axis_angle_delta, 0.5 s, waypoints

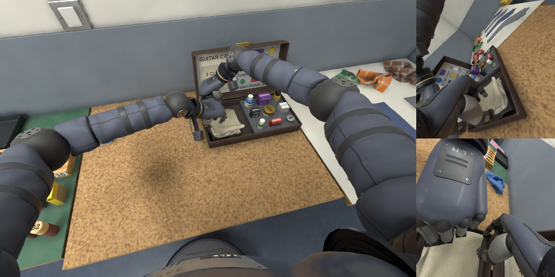R 654 -96 93, 1 -11 -99, 17 98 -11, 19, tips 15 23 124, 16 71 125, 6 44 74, -10 40 66, -21 39 60. L 557 -99 94, 25 -9 -96, -26 95 -16, 18, tips 15 -24 124, 15 -70 125, 6 -44 75, -10 -40 66, -22 -39 60. Base. Head -8 55. Camera 122 -10 627, 57 -8 -82, -14 -99 0

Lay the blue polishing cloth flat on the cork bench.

right position: -2.1 -4.2 5.9; rotation: 0.41 -0.02 -0.91 14.8; gripper: 2.4; thumb: 0.0 -0.4 0.0; index: -0.1 0.4 0.0; middle: 0.0 -0.1 0.0; ring: 0.0 0.0 0.0; little: 0.0 0.0 -0.1
left position: -1.5 6.9 5.4; rotation: -0.02 0.40 0.92 18.0; gripper: 2.3; thumb: 0.0 0.5 0.0; index: 0.0 -0.5 0.0; middle: 0.0 0.0 -0.1; ring: 0.0 0.0 -0.1; little: 0.0 0.0 0.0
head: -0.2 0.0
